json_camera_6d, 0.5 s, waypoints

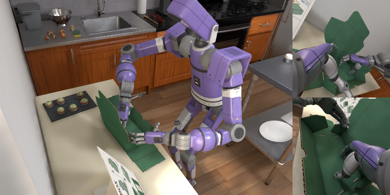R -120 161 1280, -5 80 60, -18 58 -79, 60, tips 14 8 124, 21 83 125, 4 82 125, -12 84 122. L -14 154 1174, -47 -32 82, 88 -27 40, 96, tips 15 36 106, 21 -130 107, 4 -131 108, -12 -138 96. Base. Camera 1772, 5 -80 -60
{"right": {"position": [-0.120, 0.161, 1.280], "rotation": [0.982, 0.147, -0.115, -0.180, 0.580, -0.794], "gripper": 0.060, "thumb": [0.014, 0.008, 0.124], "index": [0.021, 0.083, 0.125], "middle": [0.004, 0.082, 0.125], "ring": [-0.012, 0.084, 0.122]}, "left": {"position": [-0.014, 0.154, 1.174], "rotation": [-0.096, -0.910, -0.403, 0.877, -0.268, 0.397], "gripper": 0.096, "thumb": [0.015, 0.036, 0.106], "index": [0.021, -0.130, 0.107], "middle": [0.004, -0.131, 0.108], "ring": [-0.012, -0.138, 0.096]}, "base": [0.000, 0.000, 0.000]}

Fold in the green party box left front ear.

{"right": {"position": [-0.122, 0.172, 1.292], "rotation": [0.982, 0.149, -0.118, -0.183, 0.587, -0.789], "gripper": 0.045, "thumb": [0.015, 0.013, 0.125], "index": [0.021, 0.082, 0.125], "middle": [0.004, 0.082, 0.125], "ring": [-0.012, 0.083, 0.122]}, "left": {"position": [-0.013, 0.166, 1.192], "rotation": [0.036, -0.937, -0.347, 0.862, -0.146, 0.485], "gripper": 0.096, "thumb": [0.016, 0.036, 0.107], "index": [0.021, -0.129, 0.108], "middle": [0.004, -0.130, 0.109], "ring": [-0.019, -0.130, 0.105]}, "base": [0.000, 0.000, 0.000]}
